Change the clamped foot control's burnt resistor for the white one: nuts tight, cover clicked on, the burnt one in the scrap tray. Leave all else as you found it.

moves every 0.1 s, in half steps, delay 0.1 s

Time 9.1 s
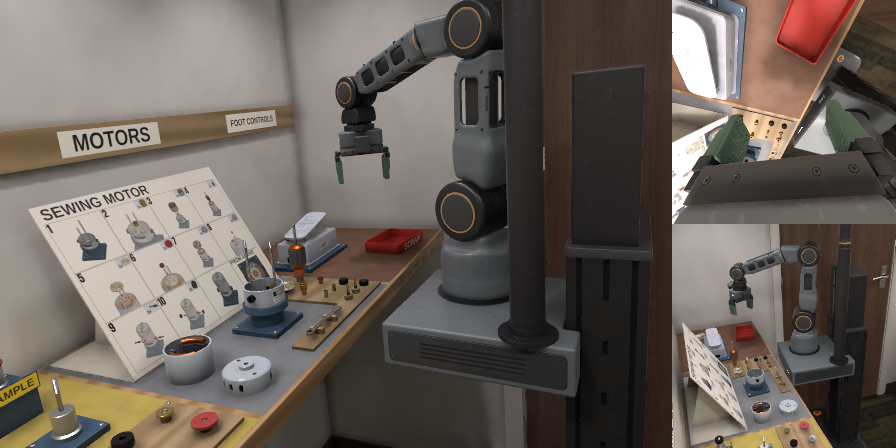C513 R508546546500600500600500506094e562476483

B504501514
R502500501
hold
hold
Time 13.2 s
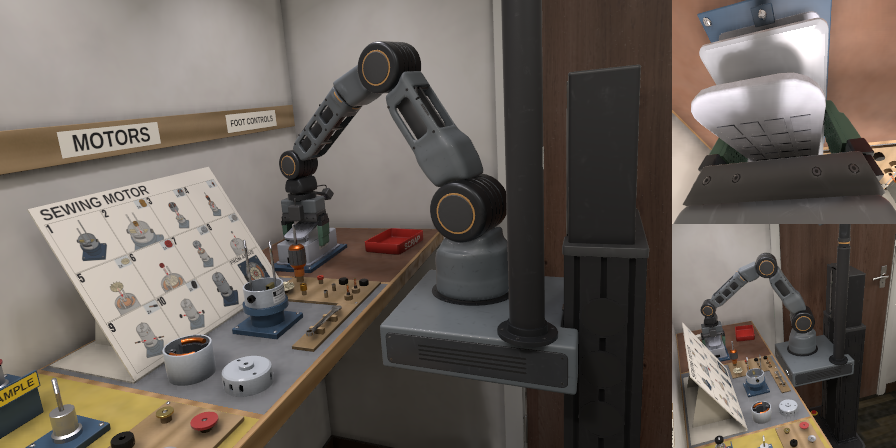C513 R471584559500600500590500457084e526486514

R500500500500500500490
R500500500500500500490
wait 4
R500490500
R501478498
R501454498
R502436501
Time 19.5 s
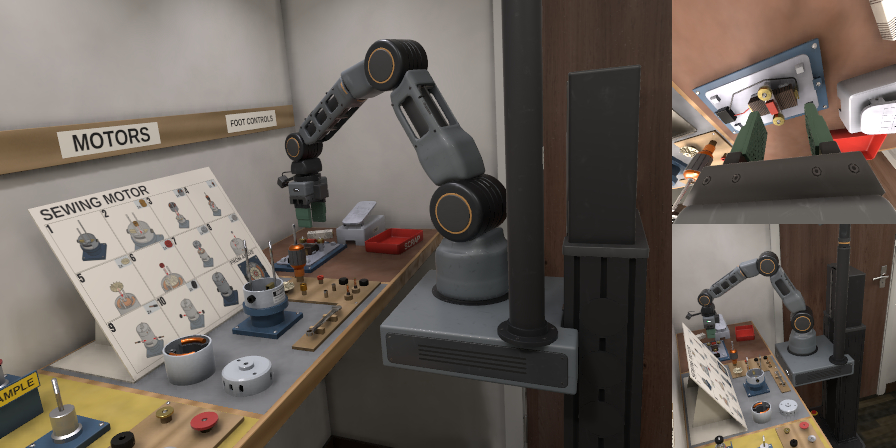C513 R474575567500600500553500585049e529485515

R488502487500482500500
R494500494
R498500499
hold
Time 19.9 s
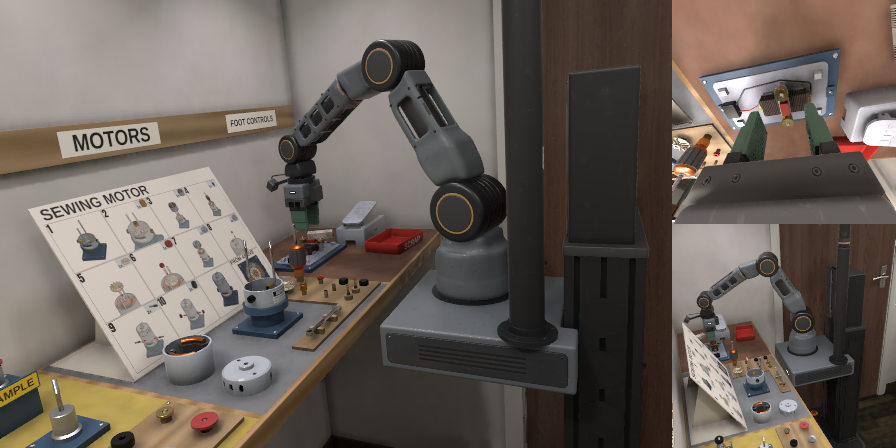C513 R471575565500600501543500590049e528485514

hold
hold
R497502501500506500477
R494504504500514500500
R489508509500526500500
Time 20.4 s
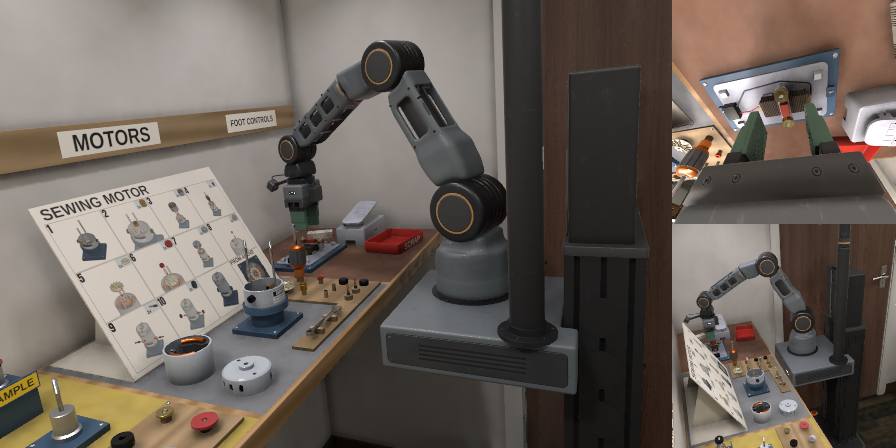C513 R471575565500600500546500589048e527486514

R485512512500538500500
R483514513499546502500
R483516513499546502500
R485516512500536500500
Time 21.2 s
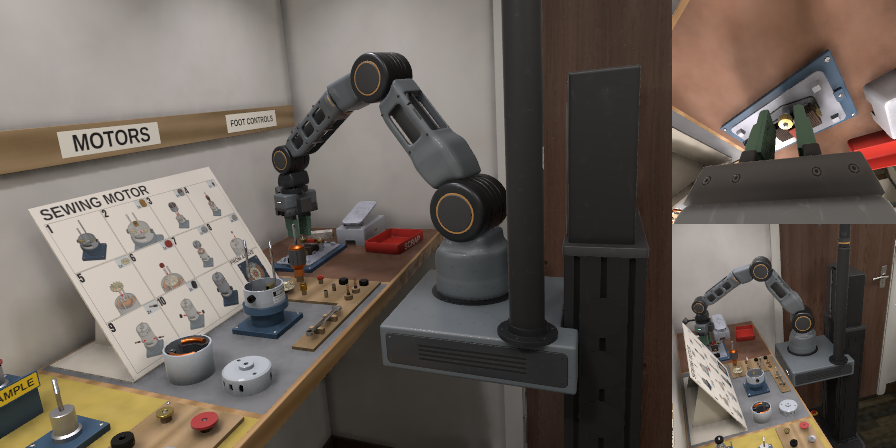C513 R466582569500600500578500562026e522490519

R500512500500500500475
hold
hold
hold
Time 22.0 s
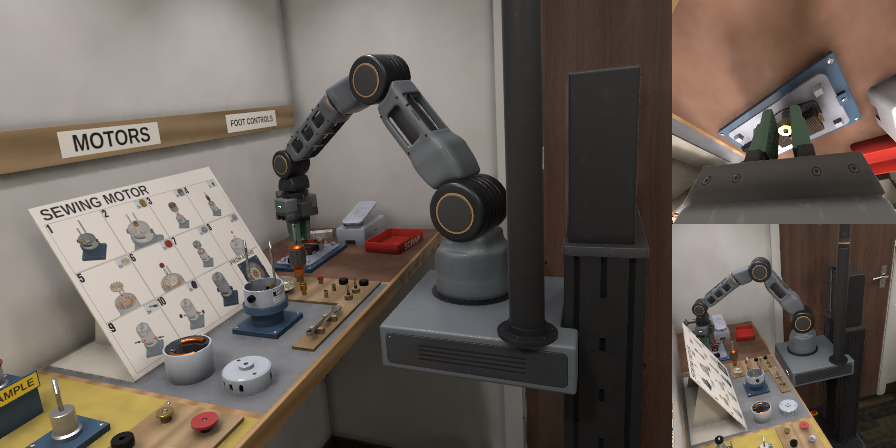C513 R466584569500600500578500562018e521491520

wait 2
R496500499500466500500
R495500496500430500500
R494500494500414500500
R496500492500416500500
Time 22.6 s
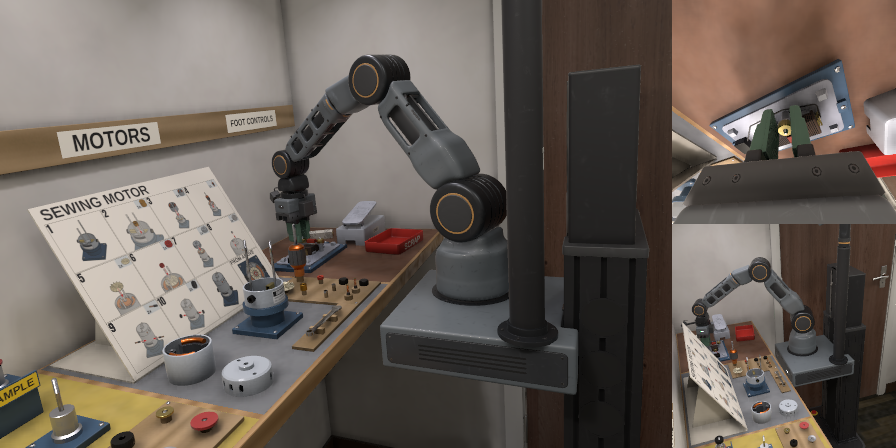C513 R466584568500600500561500579018e521491519

R496500492500416500500
R498500493500420500510
R499500496500448500503
R498500499500486500500
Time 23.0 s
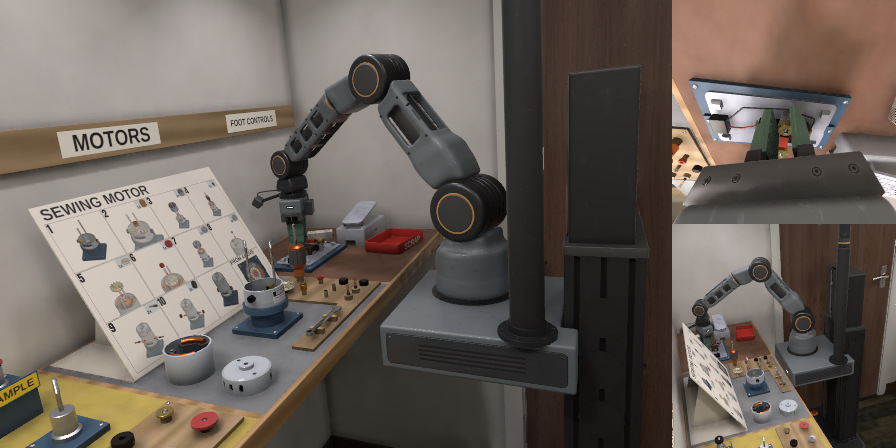C513 R465584567500600500506500600018e521491519

R496500505500534500500
R492498512500568500500
R494498517500566500500
R504498518500546500500
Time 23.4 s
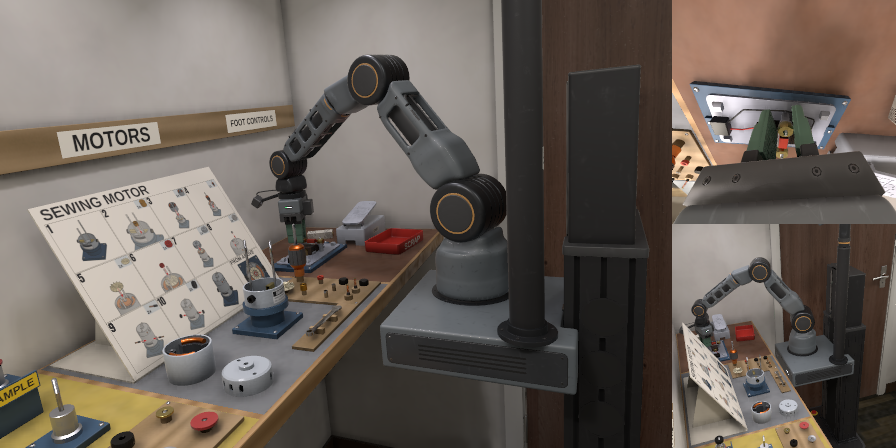C513 R464584568500600500522500598021e520491519

R536500500502522501500
R566500481502508501500
R555500470
R514498477
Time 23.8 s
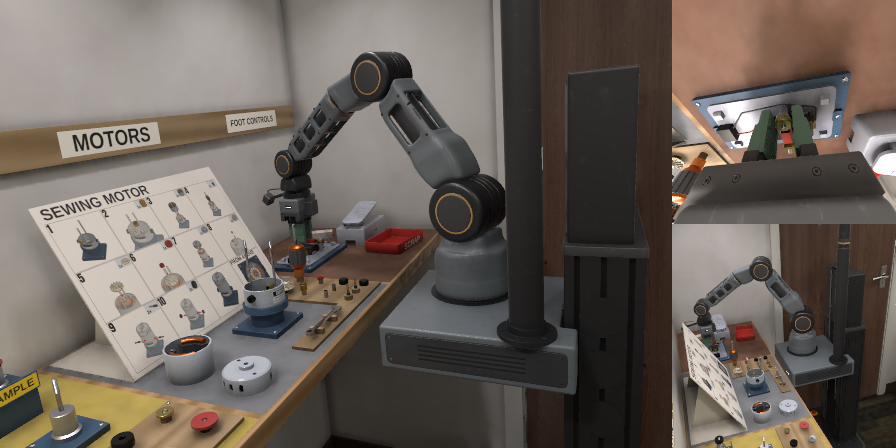C513 R469584566500600500543501590022e524489518

R461500501
R430498520
R441500518
R470500502
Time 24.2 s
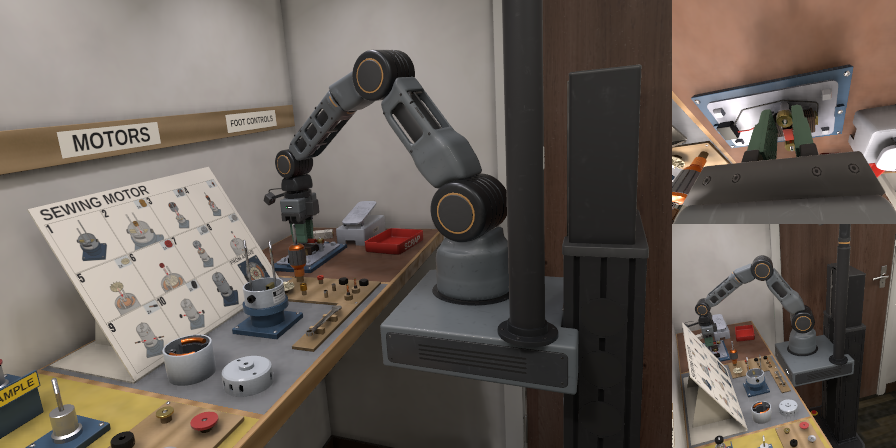C513 R466584567501600500543499590022e521490518

R490500492499498502500
hold
hold
R502500501
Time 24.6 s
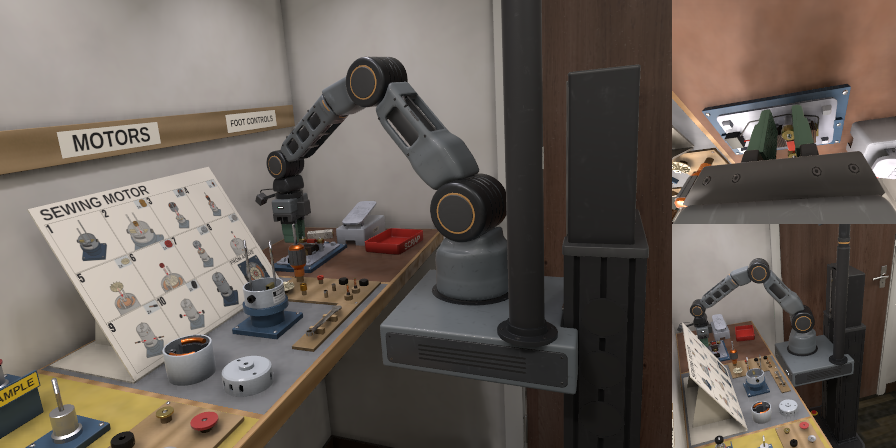C513 R463584568500600501542499591022e519492519

R513500513
R542500502
R570500480
R562500469
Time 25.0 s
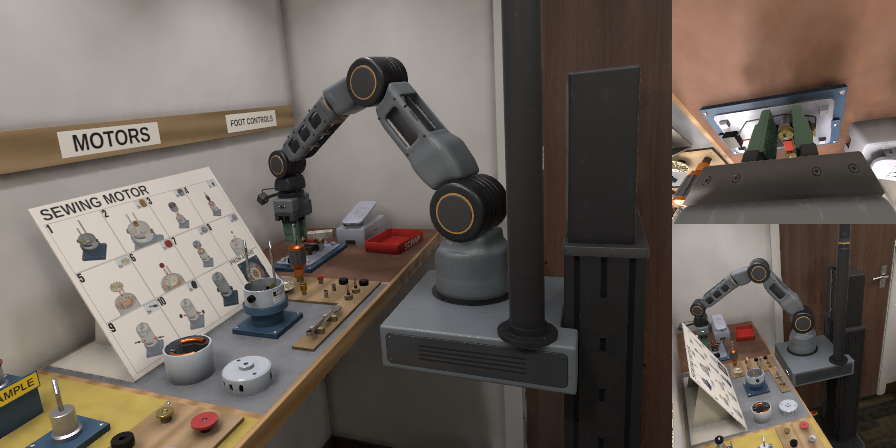C513 R465584568500600500542500591022e521491519

R522500474
R469500498
R433500521
R441500530
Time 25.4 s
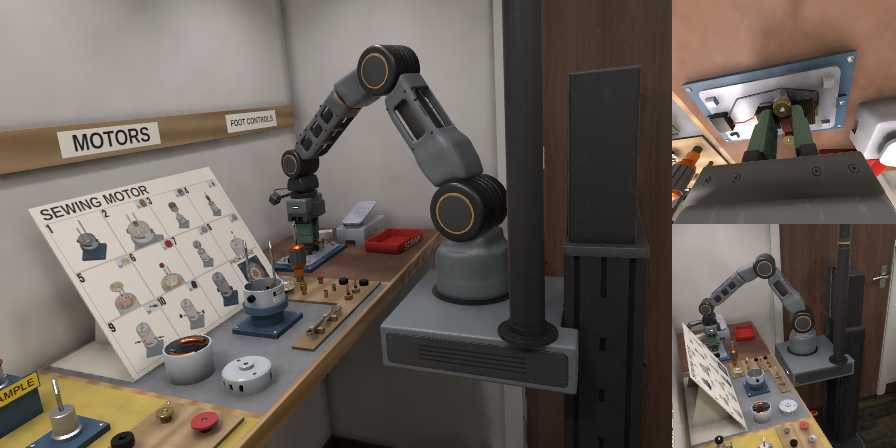C513 R471584565500600500542500591022e524488517

R478500526
R530500504
R566500481
R561500470
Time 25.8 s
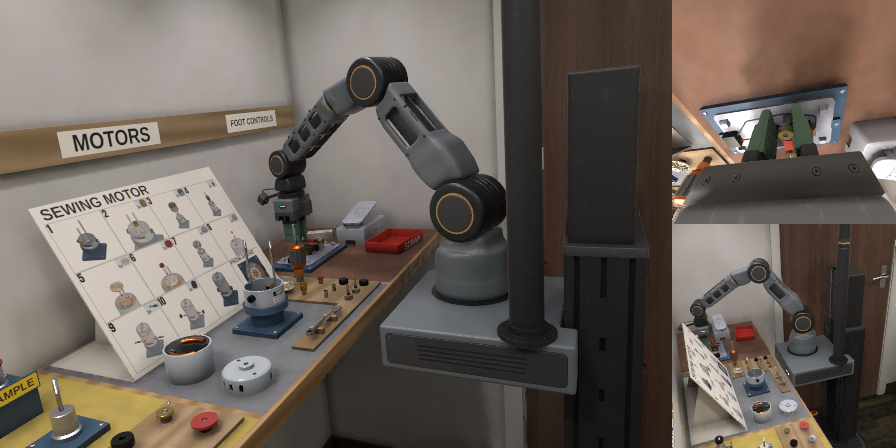C513 R465584568500600500542500591022e521491520

R523498472
R470500496
R433500521
R441500530
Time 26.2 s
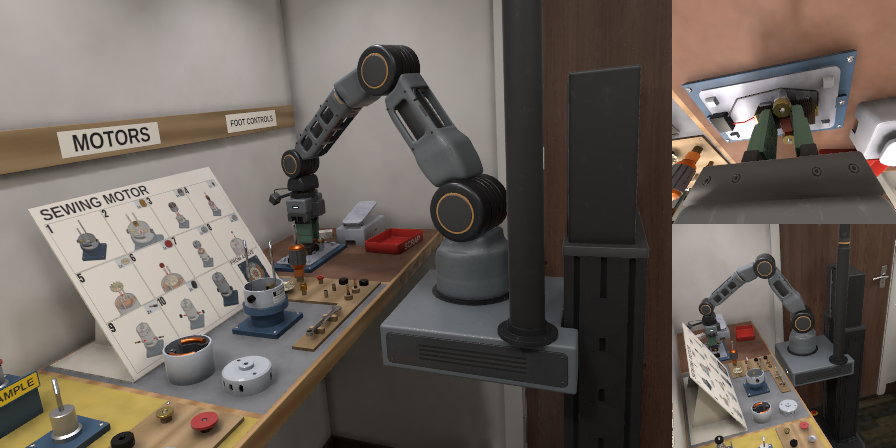C513 R471584565500600500543500591022e524488517

R478500526
R530500504
R567500479
R561500470
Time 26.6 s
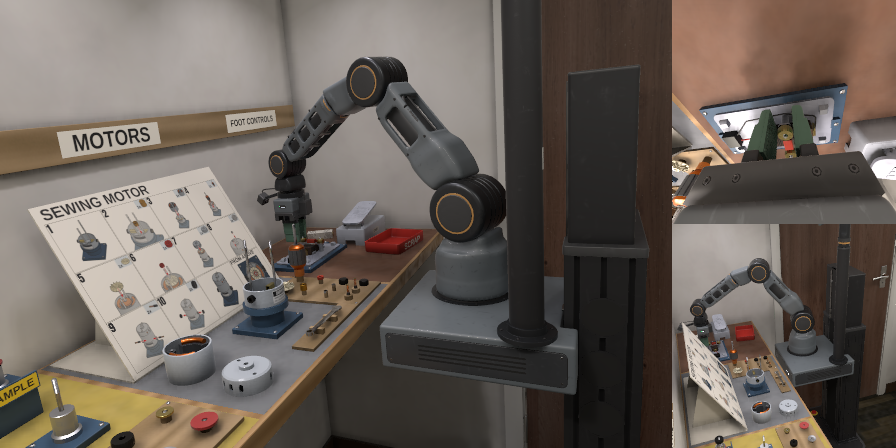C513 R465584568500600500542500591022e521491519

R524500474
R470500496
R433500521
R439500530
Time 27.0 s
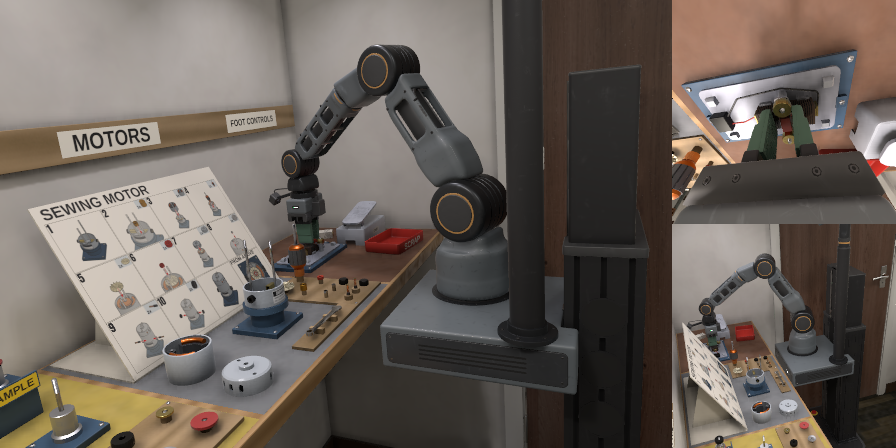C513 R471584565500600500542500591022e524488517

R478500526
R530500504
R567500479
R561500470
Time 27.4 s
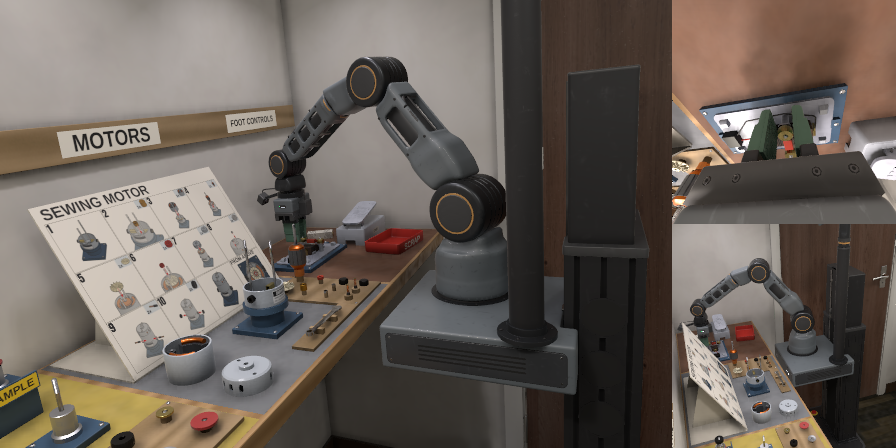C513 R465584568500600500542500591022e521491519

R522500474
R470500496
R433500521
R441500530
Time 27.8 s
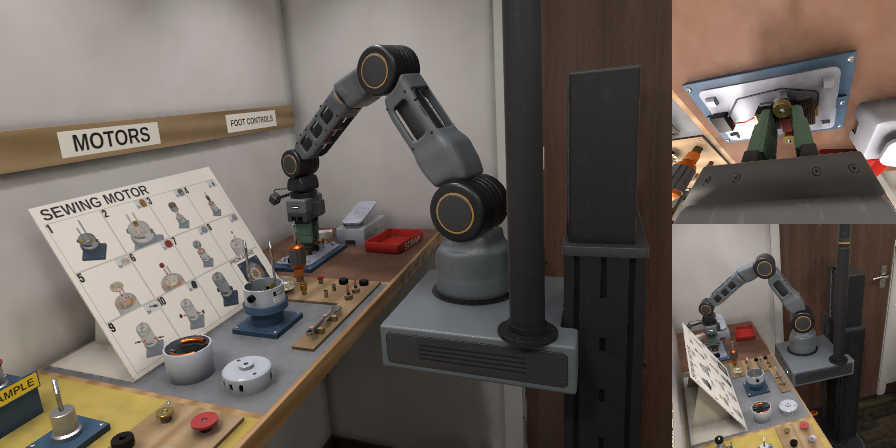C513 R471584565500600500542500591022e524488517

R478502526
R530500504
R567500479
R561500470
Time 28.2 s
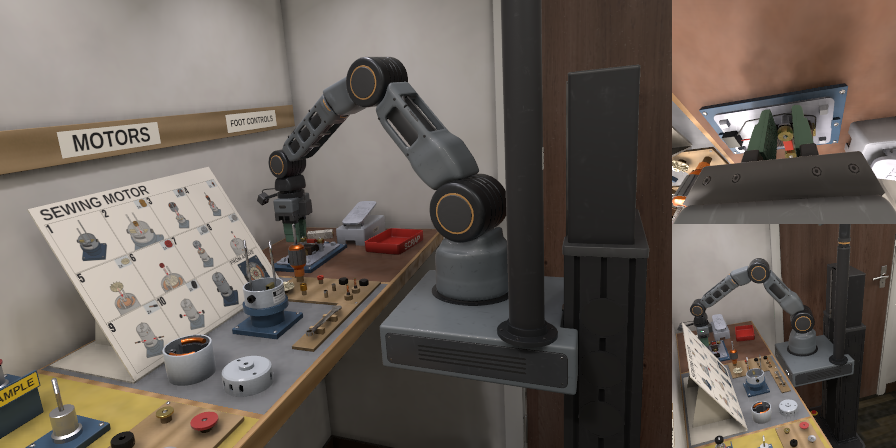C513 R465584568500600500542500591022e521491520

R523500472
R475500493
R449498514
R452498517
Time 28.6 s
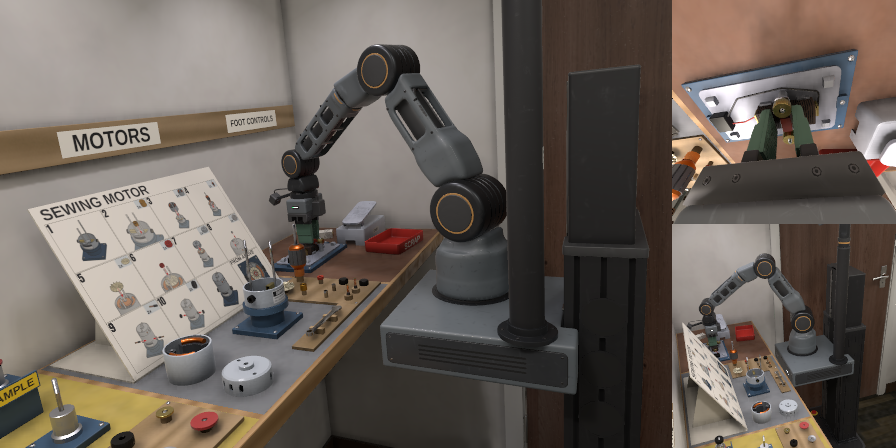C513 R471584565500600500542500591021e525488516

R480496514498500499494
hold
hold
hold
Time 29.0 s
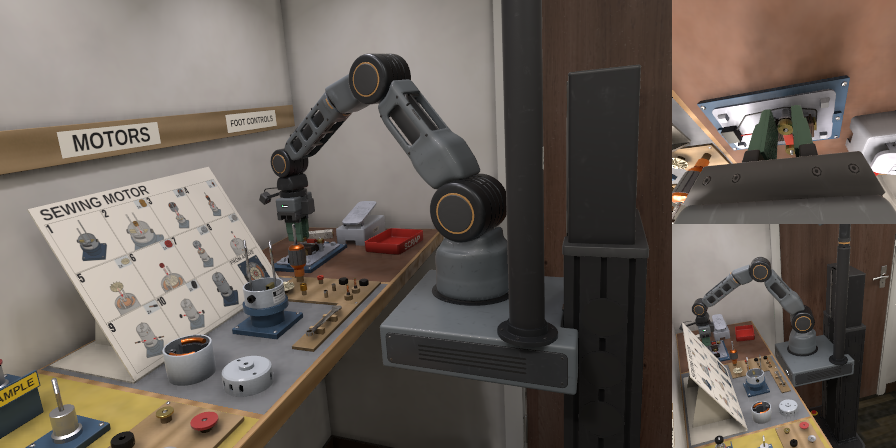C513 R465583568500600500542500591021e521491519

hold
hold
R499498497500472500496
R498496495500446500500
R498490495500442500500
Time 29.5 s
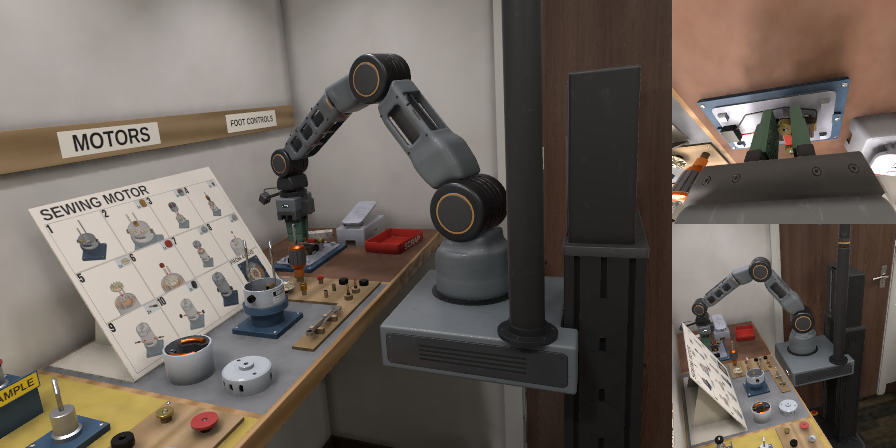C513 R465583567500600500536500593018e521491519

R499484496500458500500
R500478500500492500500
R501476503500522500500
R501482504500536500500
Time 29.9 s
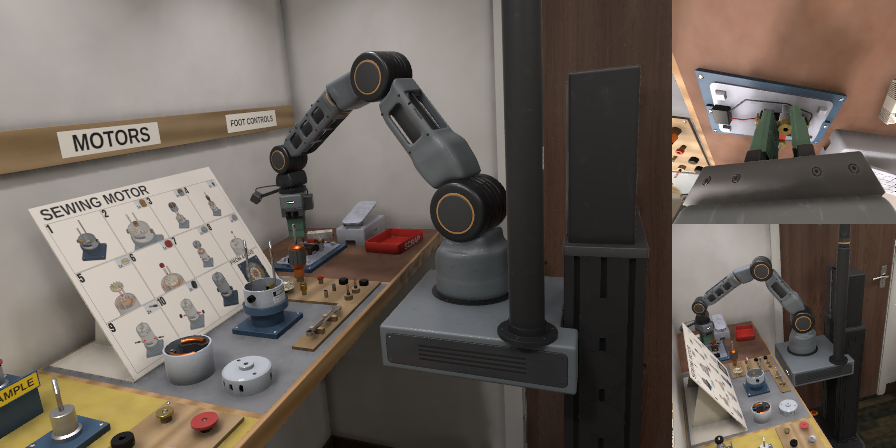C513 R465580567500600500509500600018e522490518

R501490503500536500500
R501494503500536500500
R506494500500532500500
R524498491500520500500
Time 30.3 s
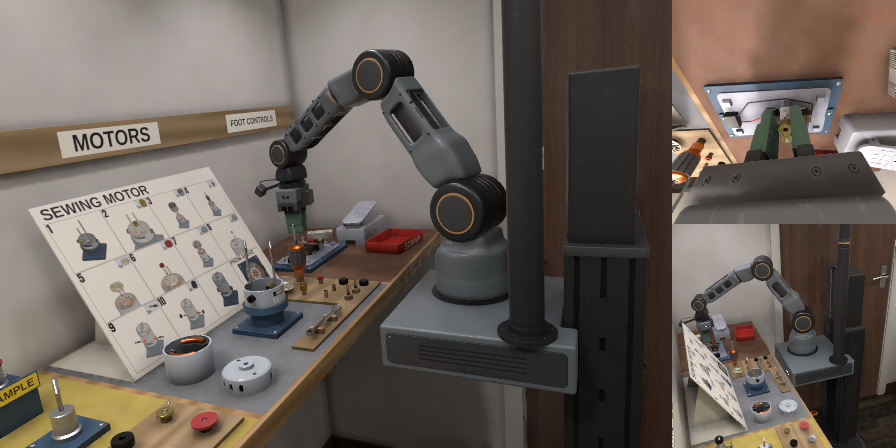C513 R465577567500600500534500594018e523489517

R546502478
R569504467
R584506459500500500500
R585516457
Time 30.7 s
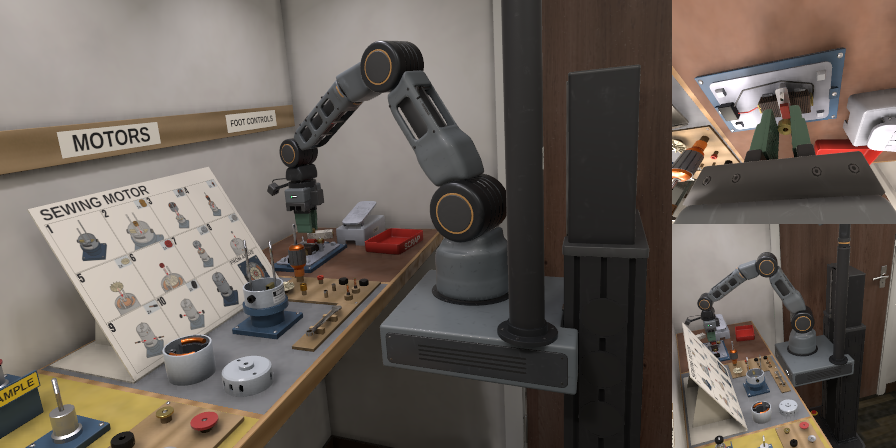C513 R474578564500600500542500591018e529485513

R577528461
R559546470
R541560478
R522558491
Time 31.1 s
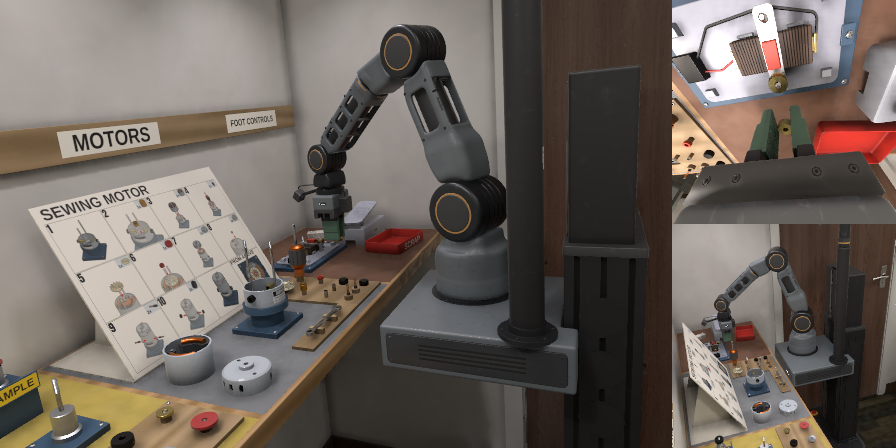C513 R490583556500600500542500591018e537480508

R510544497
R503526499
R500514500500500500510
R498504499500500500509
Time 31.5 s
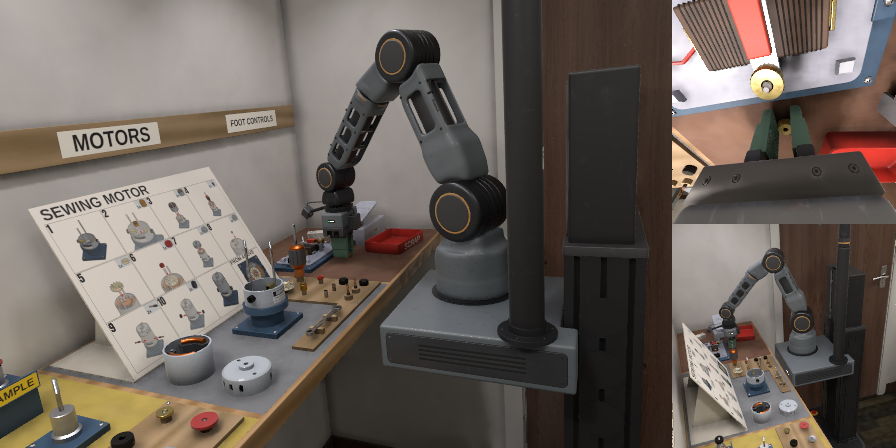C513 R493593554500600500542500591018e534482511

hold
hold
R500500500
hold
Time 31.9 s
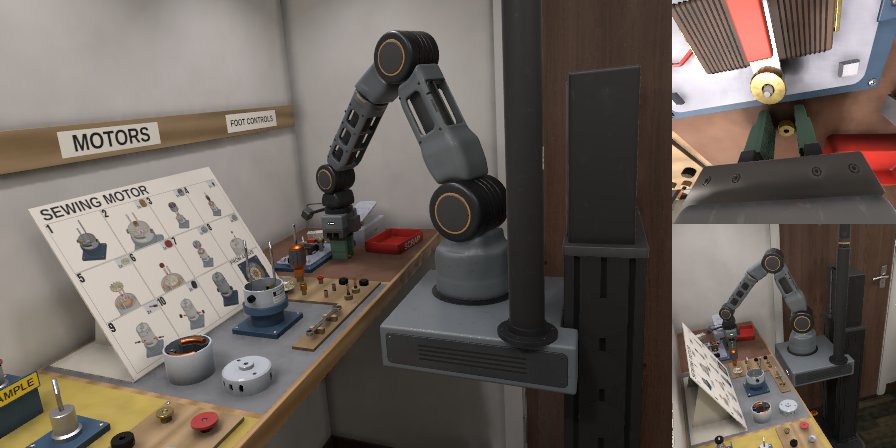C513 R493593554500600500542500591027e534482511

hold
R500486500
R497466503
R482442509
R468430512500504500500
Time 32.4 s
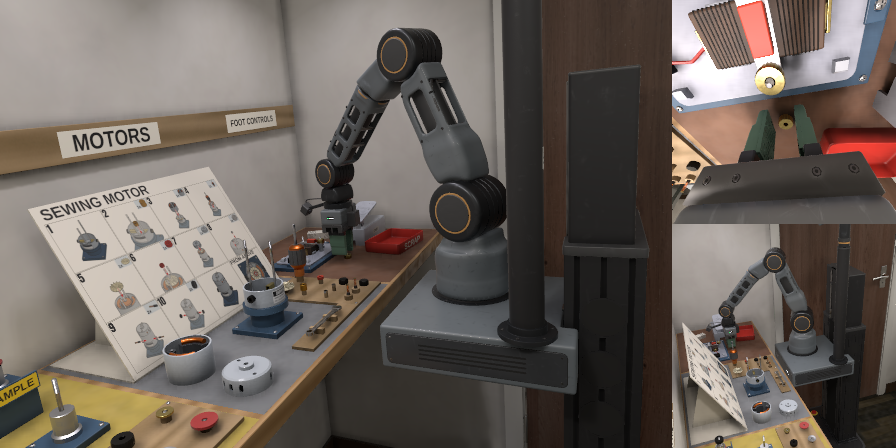C513 R492589555500600500542500591027e535481510

R463446515500520500500
R468470514500538500500
R470492513500552500500
R473500510499554502500
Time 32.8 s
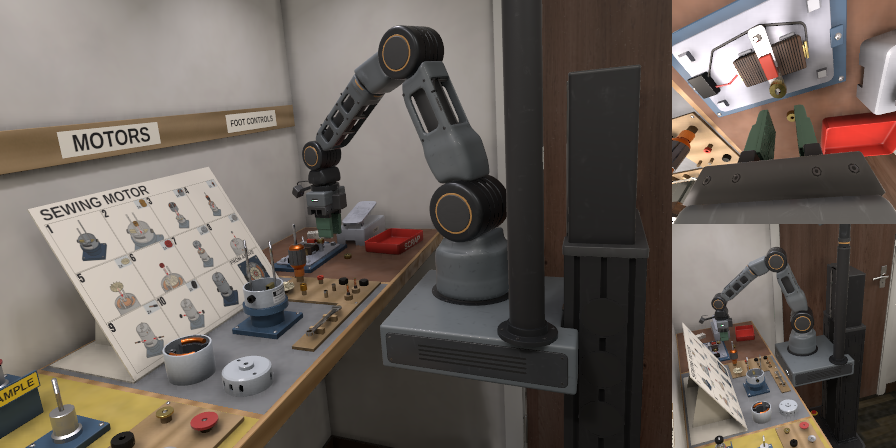C513 R485579558500600500558500581027e536481508

R478506507499542502500
R485510506500526500500
R492518504500512500500
R497522501
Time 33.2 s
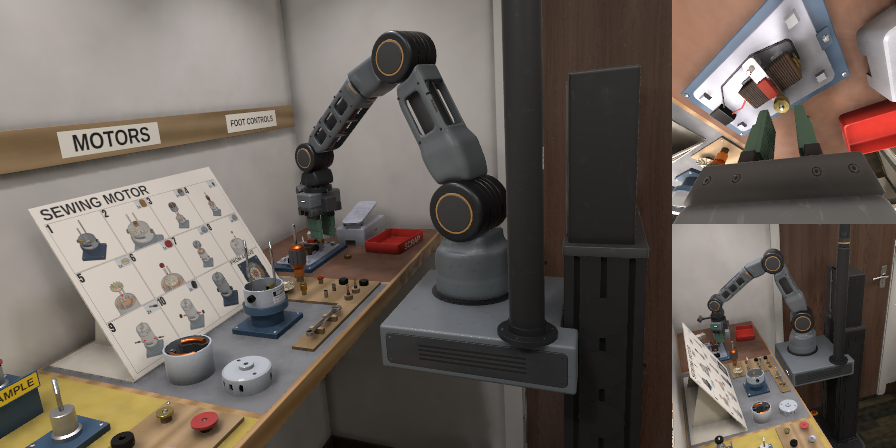C513 R481581559500600500578500563027e533482510

R500518500
R500510500500500500473
hold
hold
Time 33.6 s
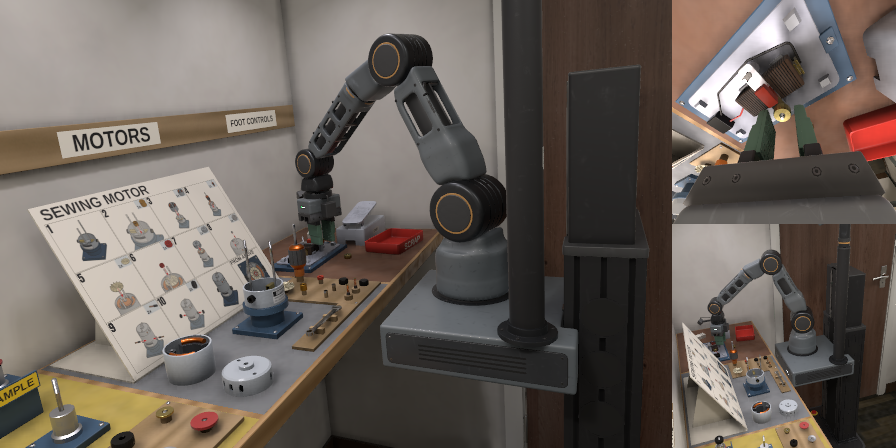C513 R481584559500600500578500562027e531483512

hold
hold
hold
R500500500
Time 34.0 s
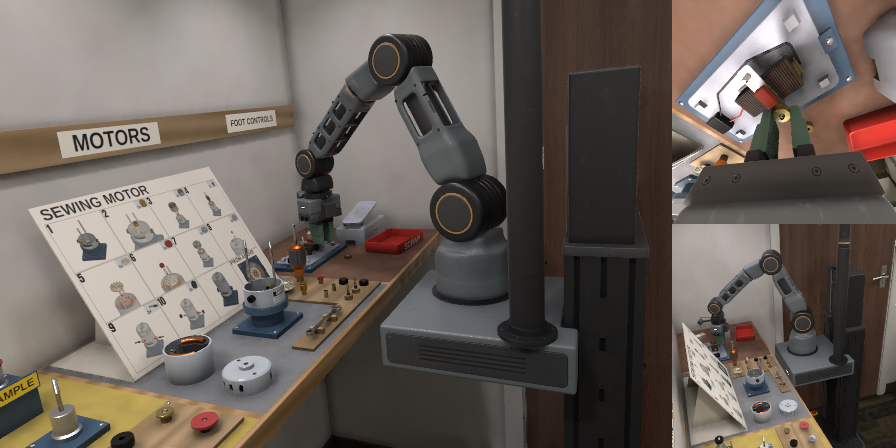C513 R481584559500600500578500562018e531483512

hold
hold
R503500503500466500500
R504500506500432500500
R504500506502416501500
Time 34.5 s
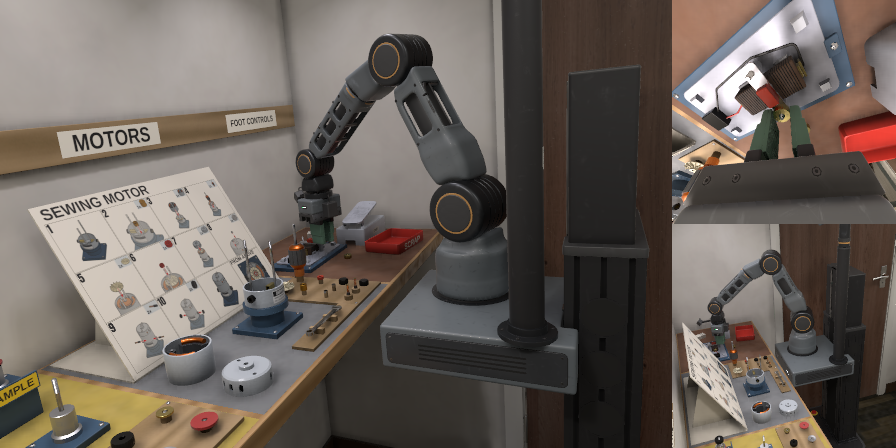C513 R481584559500600500567500574018e531483512

R504500508502416501500
R504500508501416498500
R502500507501420498510
R501500504501448498503
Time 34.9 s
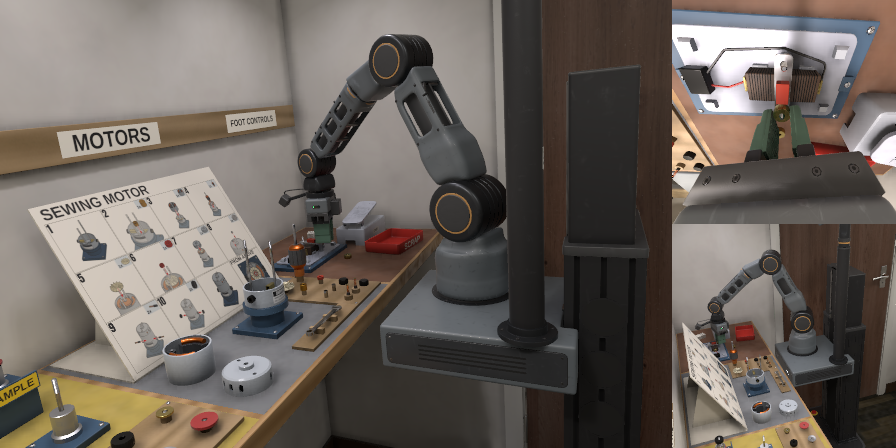C513 R482584561500600500513500599018e531483512

R502500501500486500500
R504500495500534500500
R508500488500568500500
R506498483502566501500
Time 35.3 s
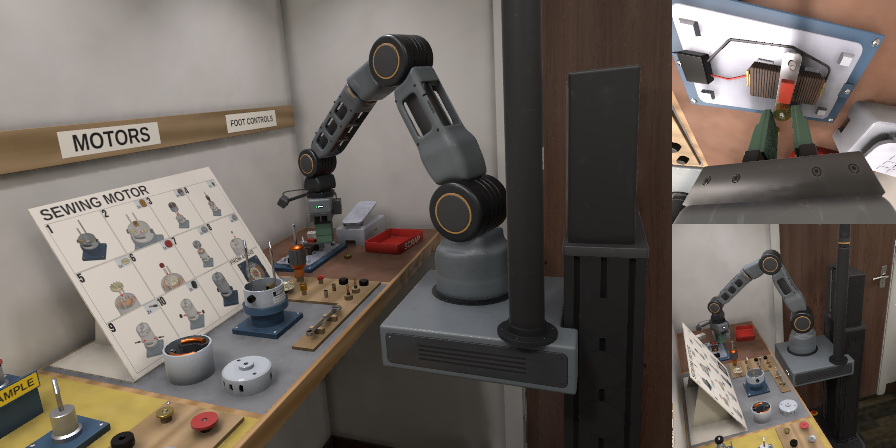C513 R483584561500600500515500599021e532483513

R496498482500546500500
R462498500498522499500
R434500519
R447500530
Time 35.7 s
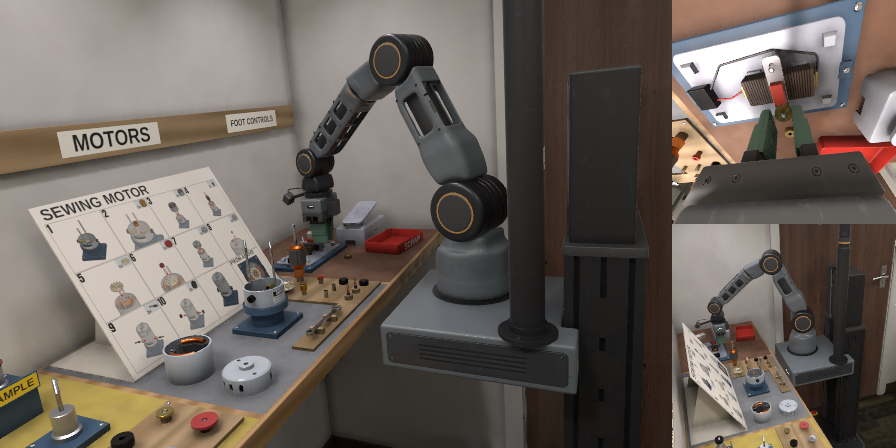C513 R480584561500600500543500590022e531483512

R488500523499498502500
R539500499
R569500479
R559500483
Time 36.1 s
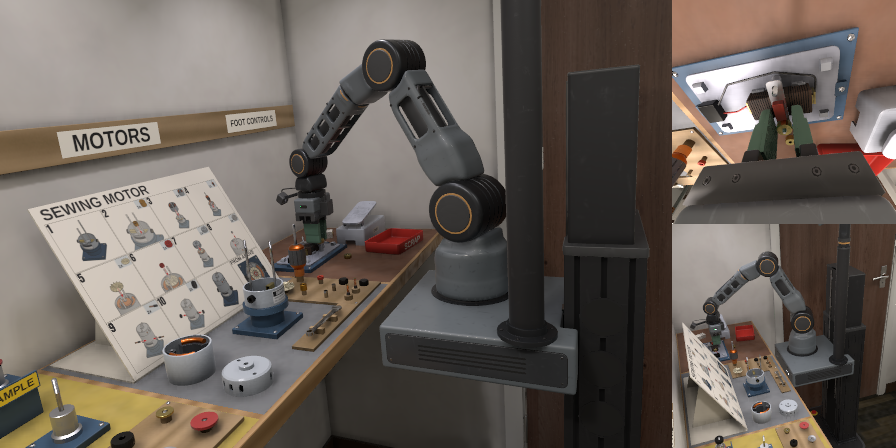C513 R479584562499600500542500591022e529485514

R530500498
R510502508501500498500
hold
hold
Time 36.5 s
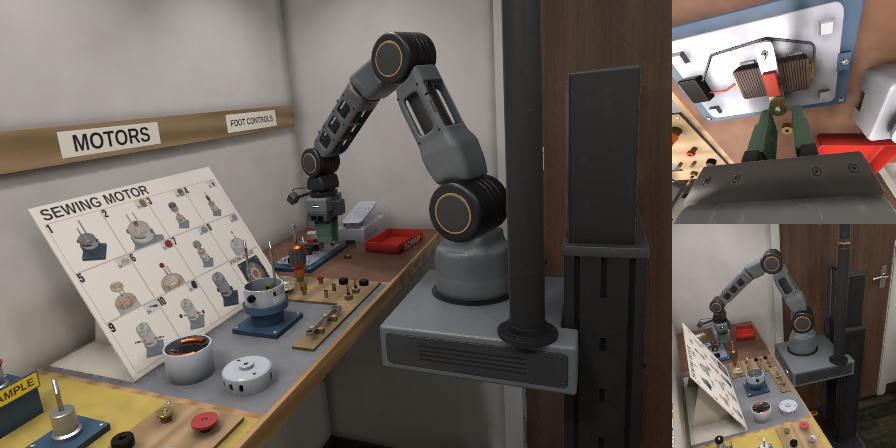C513 R484584560499600499542501591022e533483512

R497500497
R485500488
R453500503
R430500525
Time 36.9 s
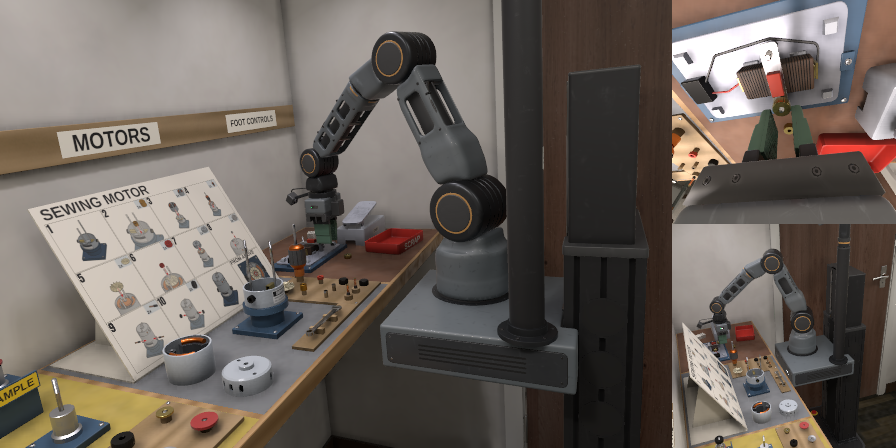C513 R483584559500600500543500590022e533483511

R445500530
R488500523
R540500499
R569500477
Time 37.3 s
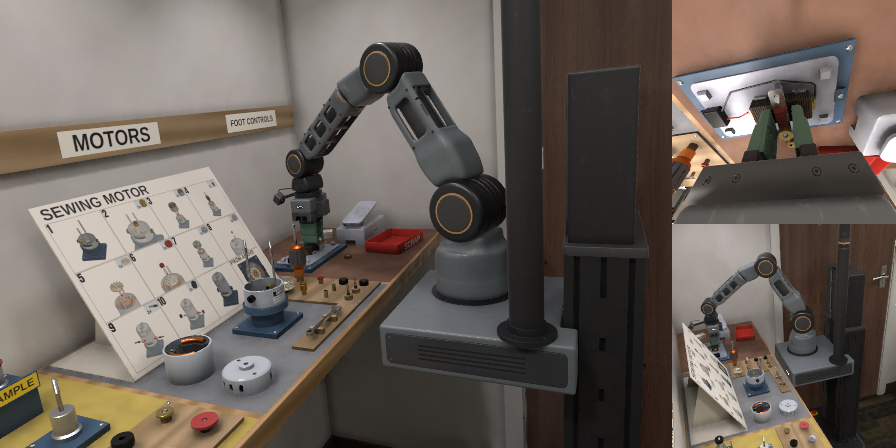C513 R475584564500600500543500590022e527486515

R555500470
R512500477
R461500501
R433498523
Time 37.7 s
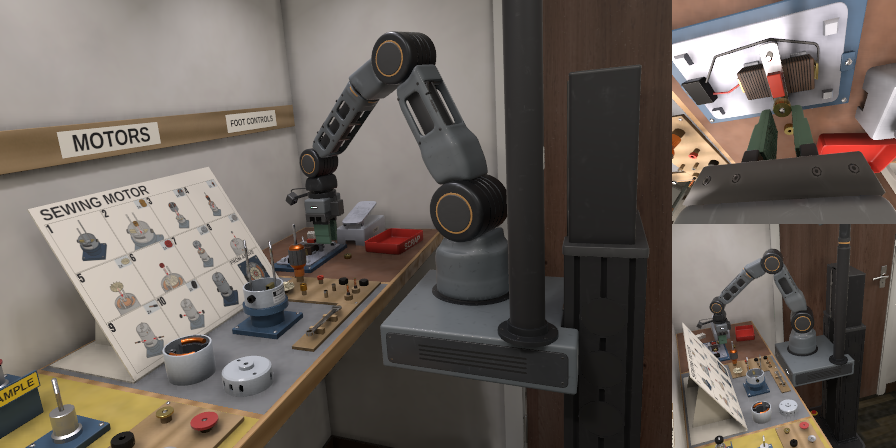C513 R483584559500600500543500590022e533483511

R445500530
R488500523
R539500499
R569500477
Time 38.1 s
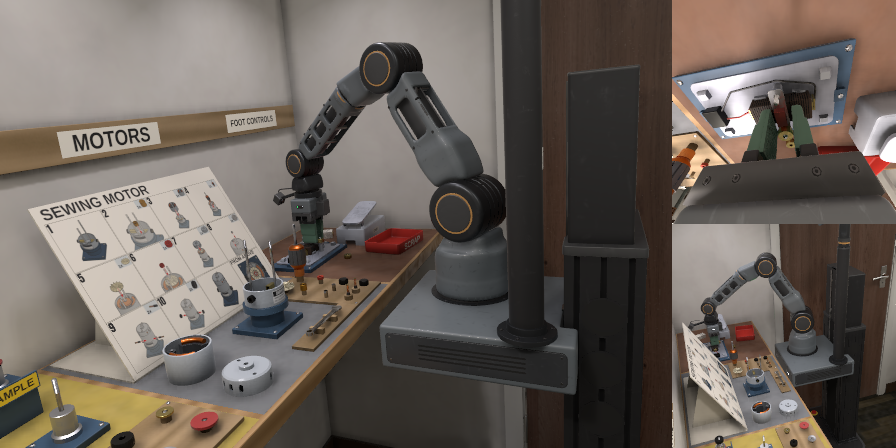C513 R475584564500600500543500590022e527486515

R555500470
R512500477
R461500501
R431500523
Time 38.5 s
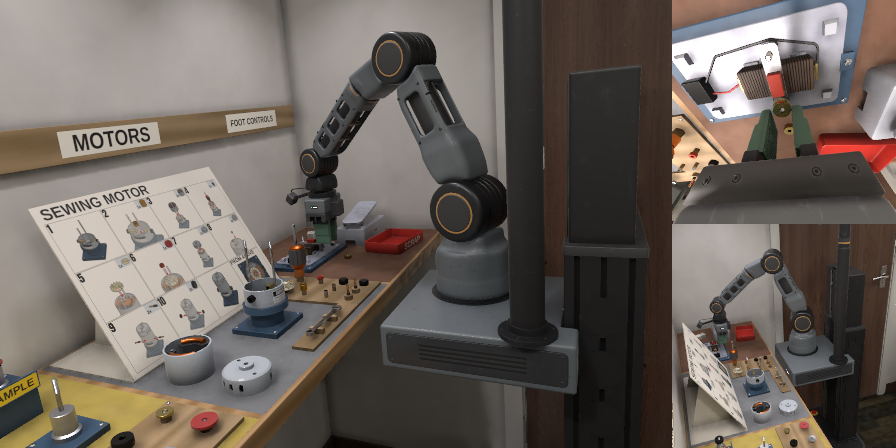C513 R483584559500600500543500590022e533483511

R447500530
R488500523
R539500499
R569500477
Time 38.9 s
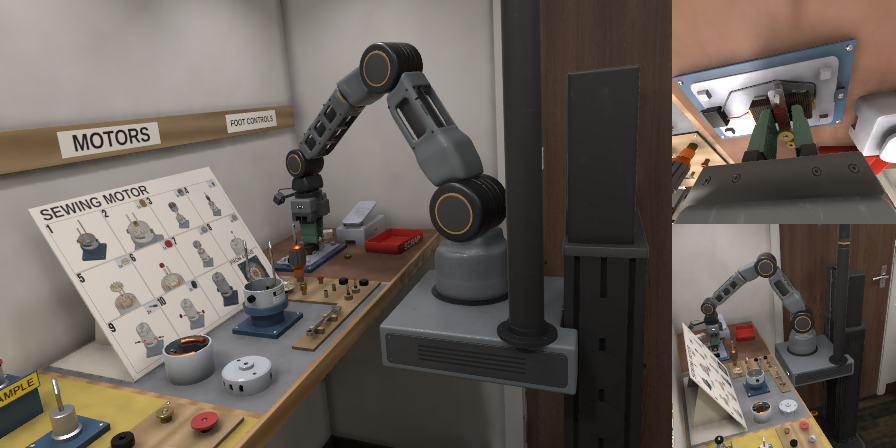C513 R475584564500600500542500591022e527486515

R555500470
R512500477
R461500501
R433498523
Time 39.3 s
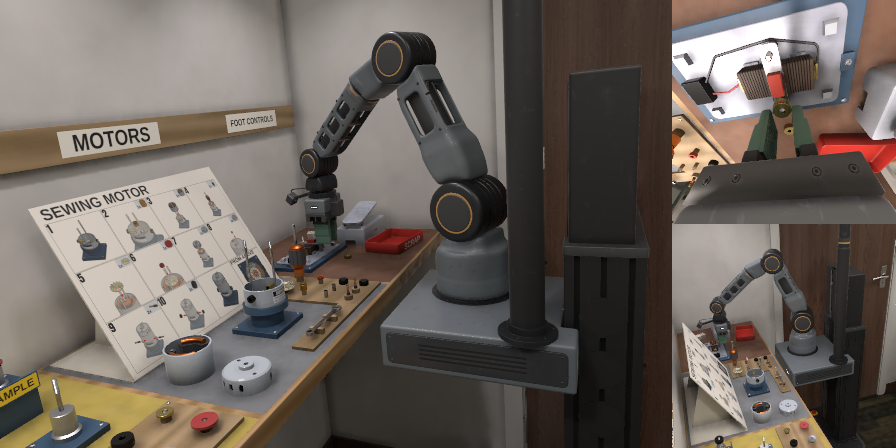C513 R483584559500600500543500590022e533483511

R447500530
R488500523
R539500499
R569500477
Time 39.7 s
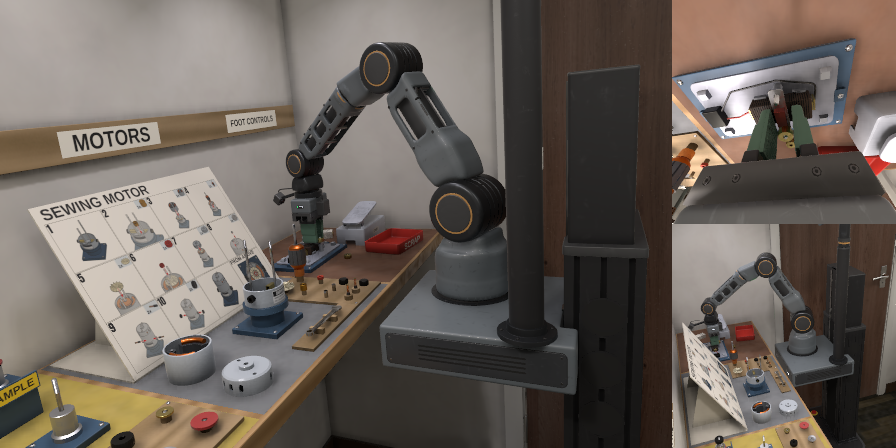C513 R475584564500600500542500591022e527486515

R555500470
R512500477
R461500501
R432500525
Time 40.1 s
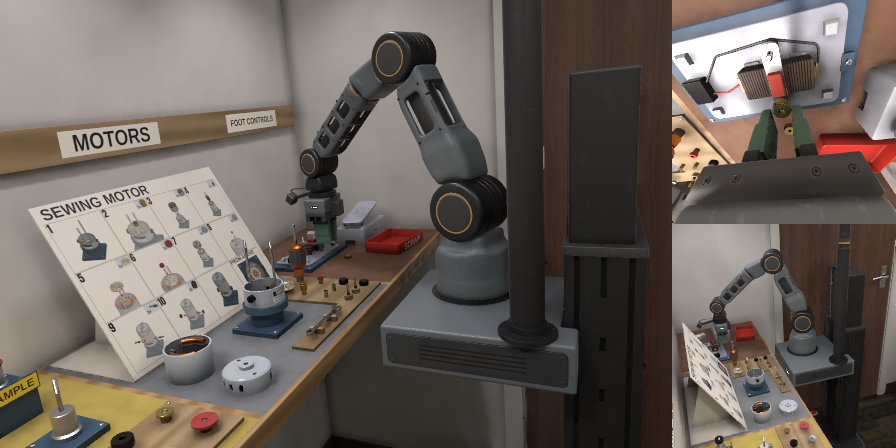C513 R483584559500600500543500590022e533483511

R447500530
R490500524
R533500503
R554500485
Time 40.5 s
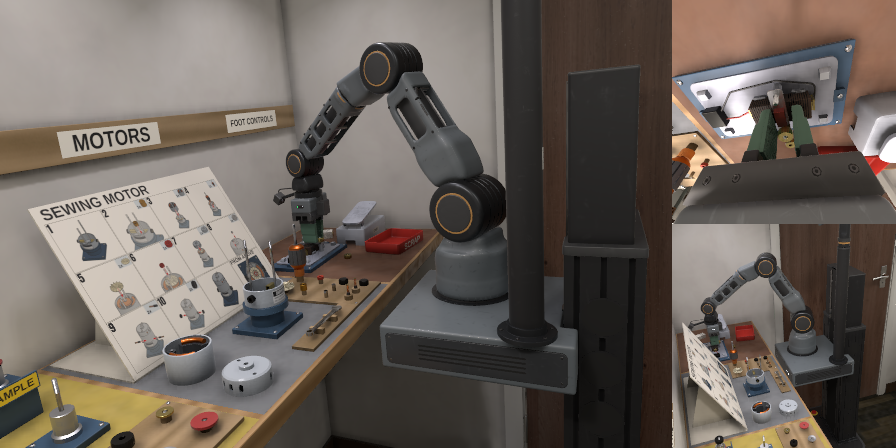C513 R475584564500600500542500591022e527486515

R544498484
R515496488503498499493
R501498496501500498500
hold
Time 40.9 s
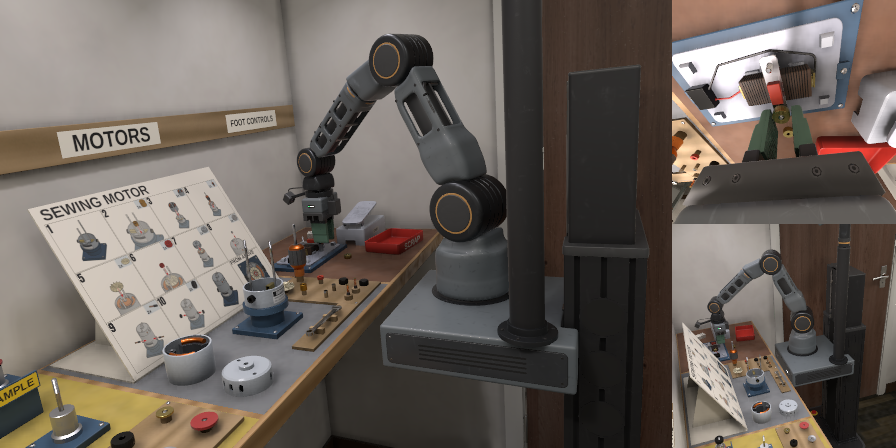C513 R482583560500600500542500591021e531483512

R500500500500500500500
hold
R500500500
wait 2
R501498503500472500500
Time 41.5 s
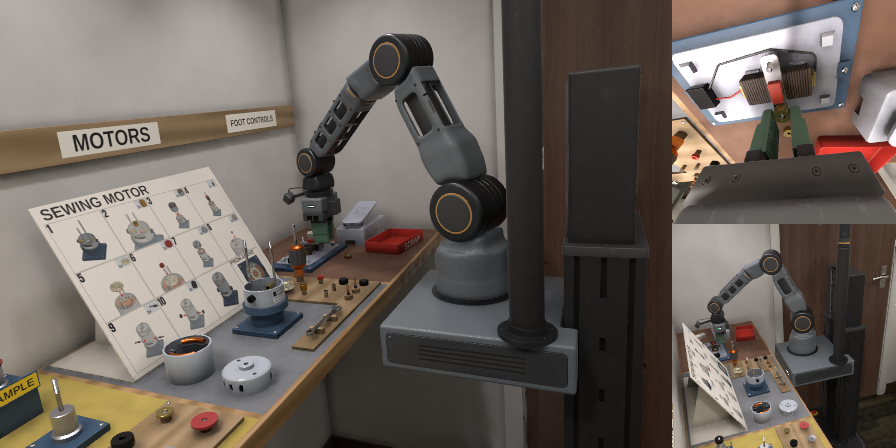C513 R482583560500600500542500591018e532483512

R501494504500446500500
R501490504500444500500
R501484504500458500500
R502478501500492500500
